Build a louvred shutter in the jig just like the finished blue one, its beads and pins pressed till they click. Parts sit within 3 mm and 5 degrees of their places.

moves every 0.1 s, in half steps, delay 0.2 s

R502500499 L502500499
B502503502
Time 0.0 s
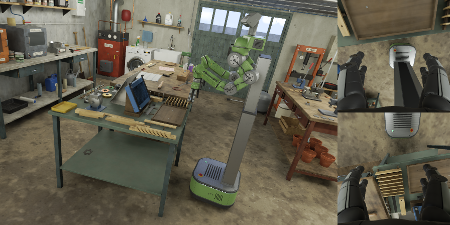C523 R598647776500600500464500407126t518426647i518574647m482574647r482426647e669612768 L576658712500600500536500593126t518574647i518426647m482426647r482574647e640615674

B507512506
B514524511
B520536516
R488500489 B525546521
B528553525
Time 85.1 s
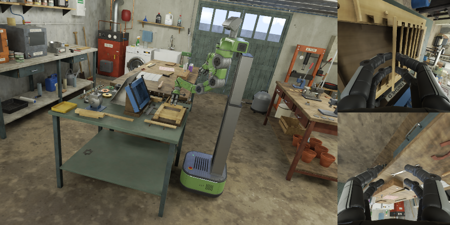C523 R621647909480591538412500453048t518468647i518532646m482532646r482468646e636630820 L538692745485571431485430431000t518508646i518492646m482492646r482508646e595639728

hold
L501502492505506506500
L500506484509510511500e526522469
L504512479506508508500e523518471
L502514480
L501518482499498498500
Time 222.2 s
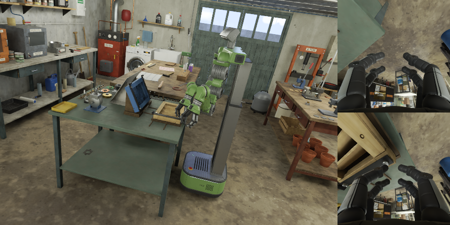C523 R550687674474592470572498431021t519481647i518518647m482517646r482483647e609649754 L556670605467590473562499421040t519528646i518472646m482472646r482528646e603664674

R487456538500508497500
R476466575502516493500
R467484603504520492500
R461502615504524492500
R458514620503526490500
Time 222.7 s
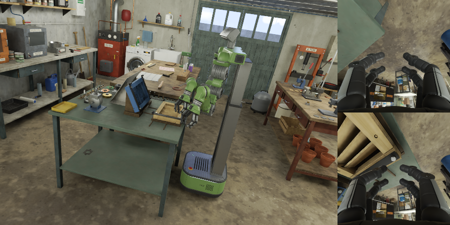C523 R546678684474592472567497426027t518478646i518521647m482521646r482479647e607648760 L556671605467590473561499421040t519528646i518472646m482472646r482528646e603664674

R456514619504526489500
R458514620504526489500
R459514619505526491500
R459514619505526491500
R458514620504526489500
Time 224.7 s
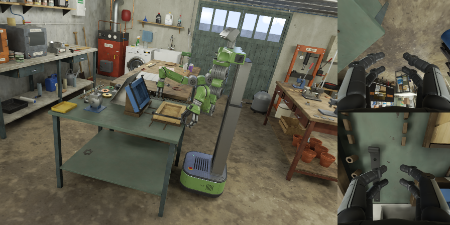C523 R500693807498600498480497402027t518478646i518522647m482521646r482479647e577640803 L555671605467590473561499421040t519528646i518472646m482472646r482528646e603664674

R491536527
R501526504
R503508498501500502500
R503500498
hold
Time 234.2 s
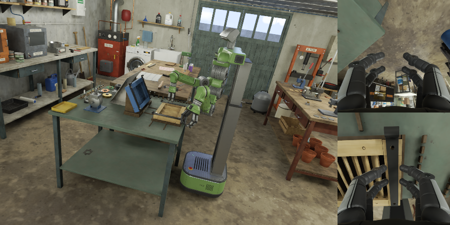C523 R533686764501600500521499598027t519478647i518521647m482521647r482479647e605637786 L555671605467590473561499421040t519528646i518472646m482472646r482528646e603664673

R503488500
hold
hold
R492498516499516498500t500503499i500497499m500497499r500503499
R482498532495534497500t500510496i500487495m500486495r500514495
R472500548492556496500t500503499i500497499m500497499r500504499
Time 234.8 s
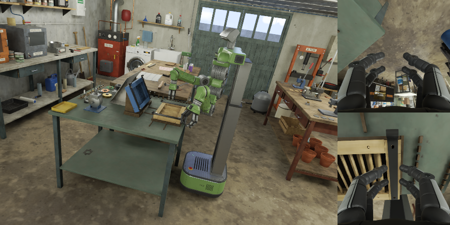C523 R533683764501600500522499598025t519479647i518521646m482521647r482479647e604635786 L555671605467590473561499421040t519528646i518472646m482472646r482528646e603664673

R464502561491572495500t500509497i500488496m500488496r500512496
R461500567489580493500t500496502i500505503m500506503r500494503
R461500567488582494500
R461500567489582496500r500492503
R464500567491582495500m500503501
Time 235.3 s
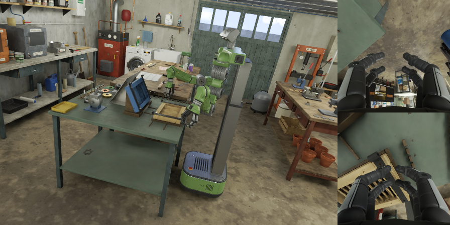C523 R524683777504599491572503569011t519486645i518513645m482513645r482487645e595637793 L555671605467590473561499421040t519528646i518472646m482472646r482528646e603664673

R464498567490584497500
R462500568492584499500
R461500569490584500500
R461500569490582503500
R461500569489582506500
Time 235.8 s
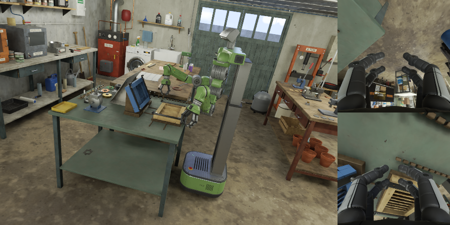C523 R513683794497598481600503501020t519482647i518518647m482518647r482482647e589641801 L556671605467590473561499421040t519528646i518472646m482472646r482528646e603664673

R462500568491584507500
R463500565491584507500
R464500564492584509500
R464500564493584511500
R464502561494584512500
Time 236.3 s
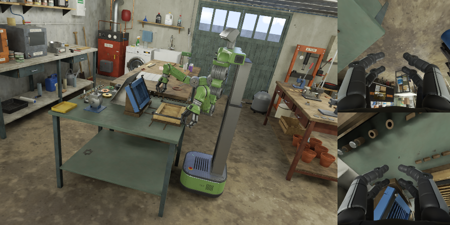C523 R501684812478596481573504432020t519482647i518518647m482518647r482482647e587647808 L556671605467590473561499421040t519528646i518472646m482472646r482528646e603664673

R464500561494584512500
R463502560494584512500
R462508561494580512500
R465518556496572511500
R479528537498546507500
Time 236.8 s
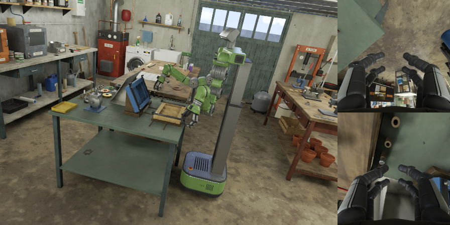C523 R490684828461592499507502400020t519482647i518518647m482518647r482482647e586650810 L556670605467590473561499421040t519528646i518472646m482472646r482528646e603664673

R492536516500520503500
R502526503
R504508499501500502500
hold
hold
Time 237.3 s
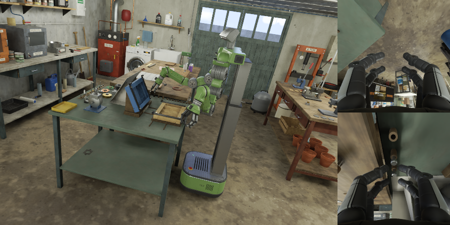C523 R486691835459591509479500402020t519482647i518518647m482518647r482482647e585651810 L555671605467590473561499421040t519528646i518472646m482472646r482528646e603664673

hold
R500508500
R502518499
R502520499
R503514500
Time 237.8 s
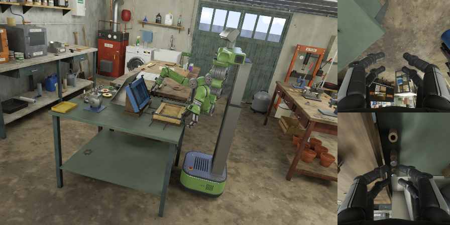C523 R486692834459591509479500402020t519482647i518518647m482518647r482482647e585652810 L556671605467590473561499421040t519528646i518472646m482472646r482528646e603664673

hold
R504502502
hold
hold
R501500502t500503500i500497500m500497500r500503500
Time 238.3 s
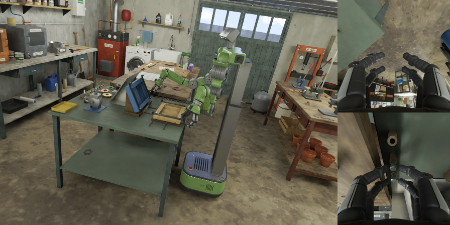C523 R486695834459591509479500402020t519482647i518518647m482518647r482482647e586652810 L556671605467590473561499421040t519528646i518472646m482472646r482528646e603664673

R501502502t500505500i500495500m500495500r500505500
Rt500505500i500495500m500495500r500506500
Rt500505500i500495500m500494500r500506500
Rt500499500i500500499m500494500r500506500
Rt500499500m500494500r500506500
Ri500500499m500494499r500506499
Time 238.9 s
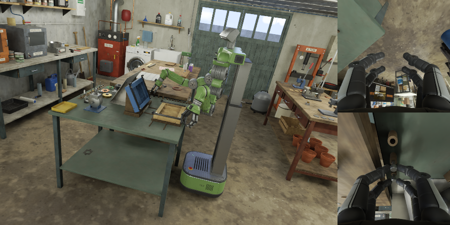C523 R486695834459591509479500402013t519486647i518515647m482511647r482489647e586652810 L556671605467590473561499421040t519528646i518472646m482472646r482528646e603664673

Rt500508497i500489497m500490496r500510496
Rt500523489i500469484m500472482r500528482
Rt500534478i500455467m500459465r500542465
R503494500t500537475i500452461m500456460r500544460
R503488500
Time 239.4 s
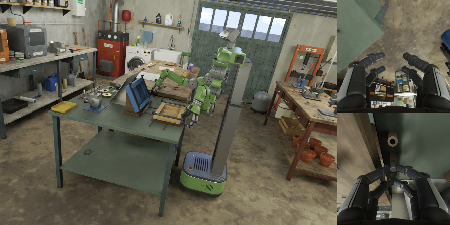C523 R486695834459591509479500402009t519488646i518513646m482505645r482495645e586653810 L555671605467590473561499421040t519528646i518472646m482472646r482528646e603664673

R503472500m500457462
R503454500
R503428495500498500500
R509416483499496498500
R523432449499488498500
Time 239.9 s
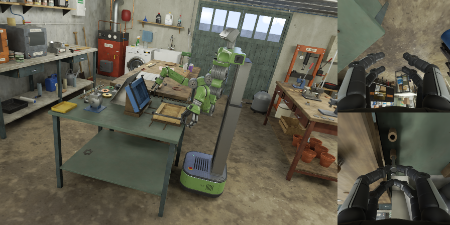C523 R486686834458590509479500402008t519489645i518513646m482504644r482496645e585650810 L555671605467590473561499421040t519528646i518472646m482472646r482528646e603664673

R537462412500480500500
R547482392500476500500
R547488386500476500500
R549490385499474498500
R547492386499474498500
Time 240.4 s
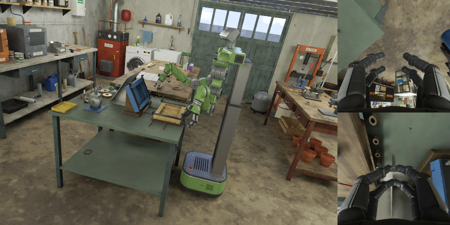C523 R495676812457590503495500400008t519489645i518513646m482504644r482496645e591653802 L556671605467590473562499421040t519528646i518472646m482472646r482528646e603664673

R549490387499474498500
R547490386499474498500
R547490386499474498500
R549492387499474498500t499534477i500452461
R544502401499476498500
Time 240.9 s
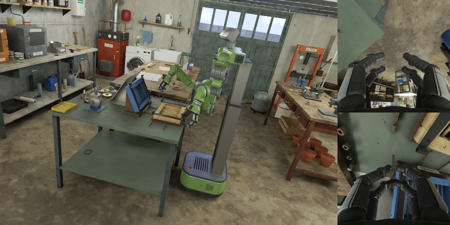C523 R507673783458591493518501402008t519489645i518513646m482504644r482496645e600656793 L556671605467590473562499421040t519528646i518472646m482472646r482528646e603664673

R537514417497480500500
R521528453
R509532483
R503524500500498500500
R501508502
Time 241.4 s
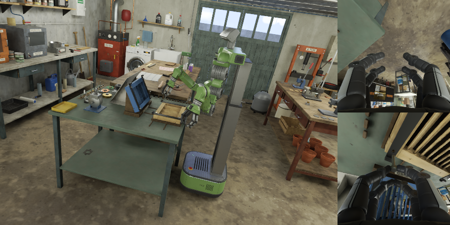C523 R515678765460591487530500405008t518488645i518513646m482504644r482496645e605659789 L556671605467590473561499421040t519528646i518472646m482472646r482528646e603664674

hold
hold
hold
R502506503498500497500
R504514505495500494500
R502516503
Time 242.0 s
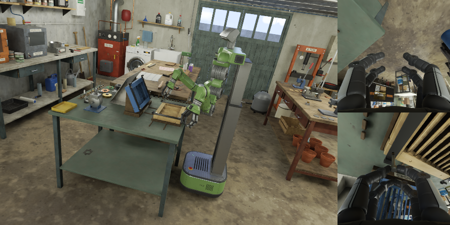C523 R514679765460591487531500405008t518488645i518513646m482504644r482496645e606659789 L556671605467590473561499421040t519528646i518472646m482472646r482528646e603664673

R502512503
R501510502
R501512502
hold
hold
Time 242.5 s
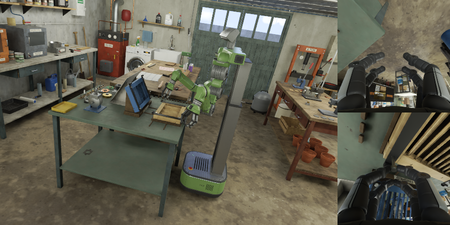C523 R514683766462591485531497405008t518488645i518513646m482504644r482496645e606660790 L556671605467590473561499421040t519528646i518472646m482472646r482528646e603664673

hold
Rt501534478i499452460
R504500502
R504510502
R503520500
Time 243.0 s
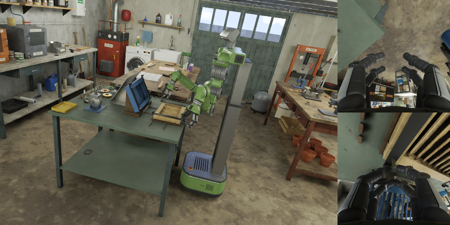C523 R515684766462591485531497405008t519488646i518513646m482504644r482496645e606660790 L555671605467590473561499421040t519528646i518472646m482472646r482528646e603664673

R501524502
R503522500
R504520502
R504518502
hold
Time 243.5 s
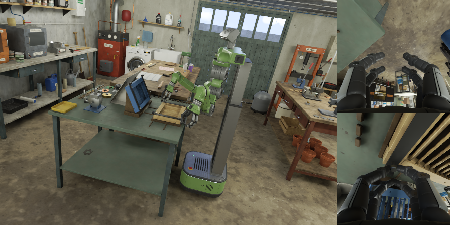C523 R514689766462591485531498405008t519488645i518512645m482504644r482496645e607662790 L555671605467590473561499421040t519528646i518472646m482472646r482528646e603664673

R503514500
R503512500
hold
Rt500527484i499460473m500465473r500536473
Rt500510496i500484494m500486493r500514493
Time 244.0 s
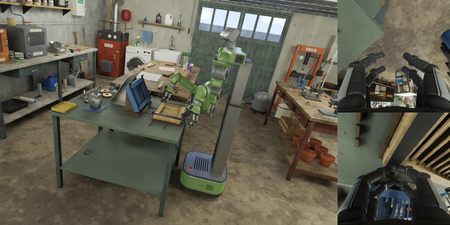C523 R514690766462591485531498405008t518488645i518512645m482504644r482495645e608662790 L556671605467590473561499421040t519528646i518472646m482472646r482528646e603664673

R504506502t500499500i500500501m500500501r500500501
R504504502t500499500i500501500m500501500r500499500
R503502500t500499499i500501499m500501499r500499499
R503496500t500499500i500501499m500501499r500499499
R503490500t500497500i500503500m500503500r500497500
R503478500t500497500i500503500m500502500r500498500
R504470499i500502500
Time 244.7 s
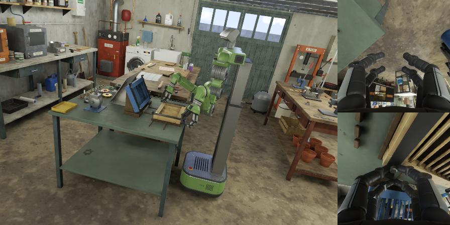C523 R515690766462591485531497405015t518485646i518515646m482508645r482492645e608662790 L555671605467590473561499421040t519528646i518472646m482472646r482528646e603664673

R506474488m500507500r500493500
R509484475t500501501i500500501m500508501r500492501
R510500477t500500501
R507512487m500504501r500496501
R503520495
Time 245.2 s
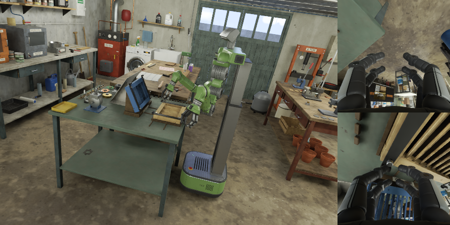C523 R516685762462591485531497405019t518482646i518518646m482515646r482485646e607661789 L556671605467590473562499421040t519528646i518472646m482472646r482528646e603664673

R504528499
R503532500
R503532500t501499501
hold
R504518499
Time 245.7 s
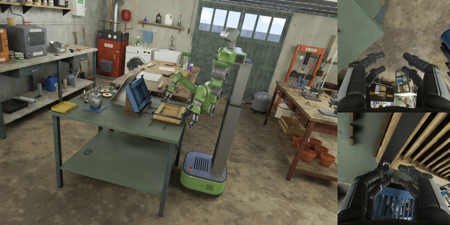C523 R516688761461591486531498405019t518483646i518518647m482517646r482483646e608662789 L556670605467590473561499421040t519528646i518472646m482472646r482528646e603664673

R504506499t502498502
R504496499
R503494500
hold
hold
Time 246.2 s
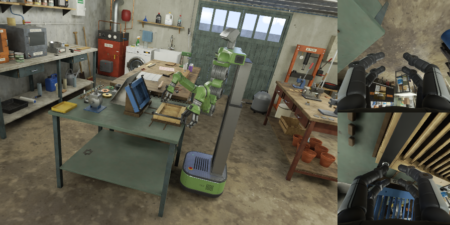C523 R516687761462592486531498405021t519481647i518518647m482517646r482483646e607662788 L555671605467590473562499421040t519528646i518472646m482472646r482528646e603664673

hold
Rt499501499
R501498502
hold
R500498503i500501500
hold
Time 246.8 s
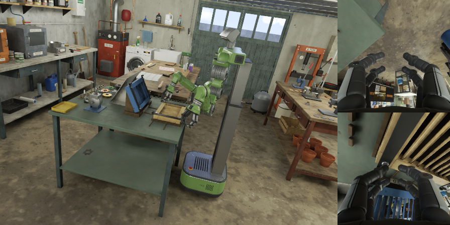C523 R516687761462591485531497405020t519482647i518518647m482517646r482483646e607662789 L556671605467590473562499421040t519528646i518472646m482472646r482528646e603664673

hold
hold
R503476500
R501456507500502500500
R485450535500508500500
R465464569500514500500
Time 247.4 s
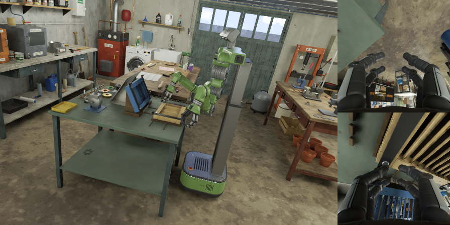C523 R516684761462591485531497405020t518482646i518518647m482517646r482483646e606660788 L556671605467590473561499421040t519528646i518472646m482472646r482528646e603664673

R451484595501518502500
R445500608501520502500
R443508612501522502500
R443510612501524502500
R445510610501522502500
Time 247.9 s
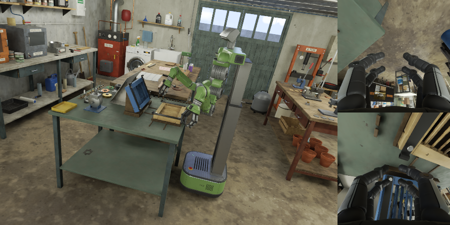C523 R504679782460591491517498402020t518482646i518518647m482517646r482483646e597656794 L555671605467590473561499421040t519528646i518472646m482472646r482528646e603664673

R443510612502522503500
R443508612502522503500
R443510612501524502500
R442510610501524502500
R443510609502522503500
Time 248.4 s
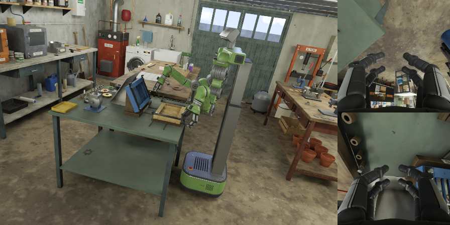C523 R489682811459591500498499400020t518482646i518518647m482517646r482482646e585651804 L556671605467590473561499421040t519528646i518472646m482472646r482528646e603664673

R447514603502520503500
R456524589502518503500
R472532555502512503500
R491538520
R501526502
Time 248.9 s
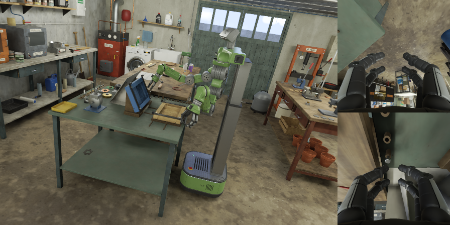C523 R474687836459591508480500402020t518482646i518518647m482517646r482482646e574642813 L555671605467590473561499421040t519528646i518472646m482472646r482528646e603664673

hold
hold
hold
hold
hold
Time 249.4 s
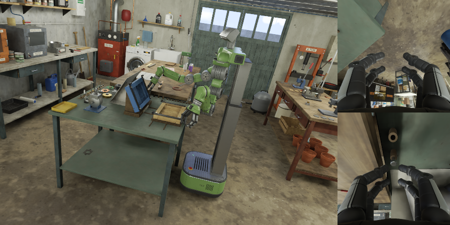C523 R474691837458590509479500402020t518482646i518518647m482517646r482482646e574643813 L556671605467590473562499421040t519528646i518472646m482472646r482528646e603664673

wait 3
R503508500
R503518500499500498500
R503520500
R503514500
hold
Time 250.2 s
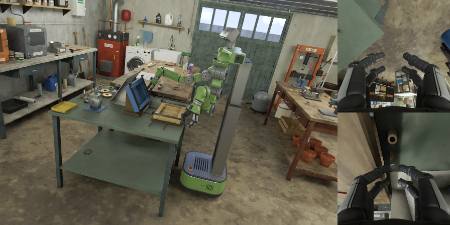C523 R474694837459591509479500402020t518482646i518518647m482517646r482482646e574643813 L556671605467590473561499421040t519528646i518472646m482472646r482528646e603664673

R503502500
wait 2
Rt500505500i500495500m500496500r500505500
R503502500
Rt500505500i500495500m500496500
Rt499500500i500499500m500496500r500505500
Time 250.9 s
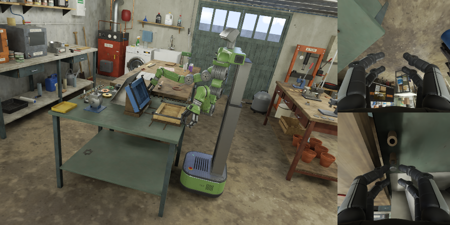C523 R474695837459591509479500402016t518485647i518516647m482516646r482484647e574643813 L556671605467590473561499421040t519528646i518472646m482472646r482528646e603664673

Rt500499500m500496500r500505500
Rm500496500r500505500
Rm500496500r500505500
Rm500496500r500505500
Rt500501500m500496500
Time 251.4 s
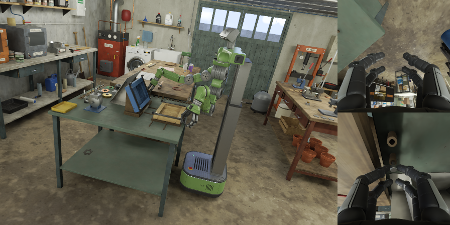C523 R474695837459591509479500402014t518485647i518515647m482510646r482491647e575644813 L556671605467590473561499421040t519528646i518472646m482472646r482528646e603664673

Ri500498499m500498500r500501500
R502494503t500515494i500478490m500480490r500520489
R502488503t500529484i500460475m500463473r500537472
R501472502t500537474i500452461m500454458r500546456
R503456500t500536475r500545458
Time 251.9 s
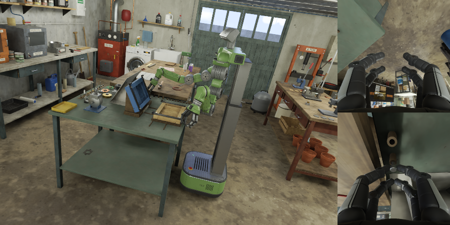C523 R474695837459591509479500402010t518487647i518513646m482506646r482495646e574643813 L556671605467590473561499421040t519528646i518472646m482472646r482528646e603664673

R506430498i500452461m500455460
R514418489500498500500r500545459
R538432465500492500500
R568462438499486498500
R586484422499484498500
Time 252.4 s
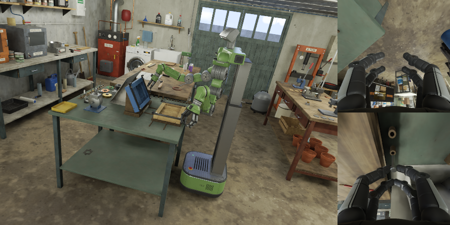C523 R476680835458590508480500402008t518488645i518512646m482505645r482496645e576642812 L555671605467590473562499421040t519528646i518472646m482472646r482528646e603664673

R589490419499484498500
R589496419500482497500
R589496419500482497500e571528467 Le500502500
R588496418499482498500
R588494418499480498500e540514483 Le501494504
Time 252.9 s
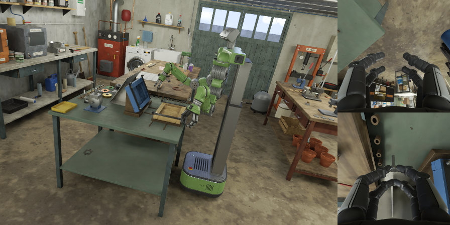C523 R497676815458591503494500400008t518488645i518512646m482505645r482496645e594654803 L556671605467590473562499421040t519528646i518472646m482472646r482528646e603664673

R589496419499480498500
R589496419499482498500
R591498418499482498500
R591494418499482498500
R591496418499480498500
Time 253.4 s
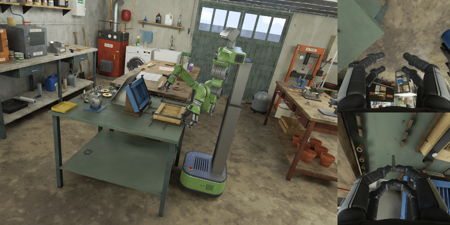C523 R520674794458591496510500401008t518488645i518512646m482505645r482496645e613661796 L556671605467590473561499421040t519528646i518472646m482472646r482528646e603664674

R589494419499480498500
R587494420499482498500
R588496418498482497500
R588496418499480498500
R587496420499482498500
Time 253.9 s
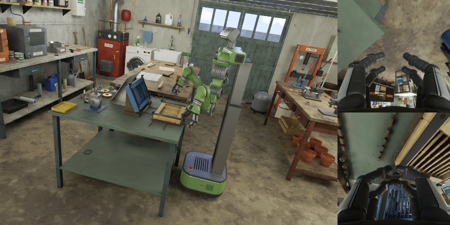C523 R543673773459590489526500403008t518488645i518512646m482505645r482496645e630663794 L556671605467590473562499421040t519528646i518472646m482472646r482528646e603664674

R578506431499484498500
R563520445499486498500
R538532467
R516534488
R504522499
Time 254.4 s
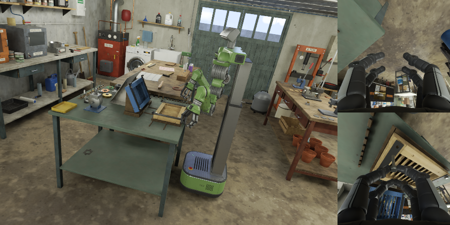C523 R562675755461591484539500408008t518488645i518512646m482505645r482496645e639665798 L556671605467590473562499421040t519528646i518472646m482472646r482528646e603664674

R501508502
R501502502499500498500
hold
hold
R502498503
